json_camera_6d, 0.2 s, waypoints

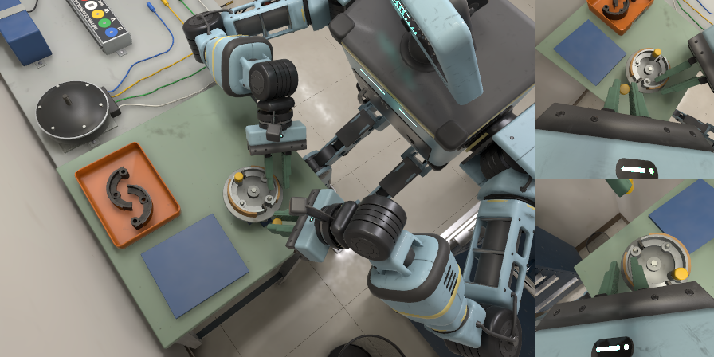R 22 9 811, 5 92 40, -98 12 -15, 22. L 19 80 717, -64 5 77, 43 -80 41, 17. Base. Camera 830, 10 -41 -90
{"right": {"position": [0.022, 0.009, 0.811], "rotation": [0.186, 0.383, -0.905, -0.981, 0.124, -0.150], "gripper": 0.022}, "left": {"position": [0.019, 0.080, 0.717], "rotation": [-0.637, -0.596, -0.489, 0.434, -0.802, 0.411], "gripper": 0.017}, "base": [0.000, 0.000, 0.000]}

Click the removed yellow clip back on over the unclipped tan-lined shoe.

{"right": {"position": [0.005, -0.014, 0.788], "rotation": [0.190, 0.394, -0.899, -0.981, 0.121, -0.154], "gripper": 0.032}, "left": {"position": [0.019, 0.080, 0.717], "rotation": [-0.637, -0.596, -0.489, 0.434, -0.802, 0.411], "gripper": 0.000}, "base": [0.000, 0.000, 0.000]}
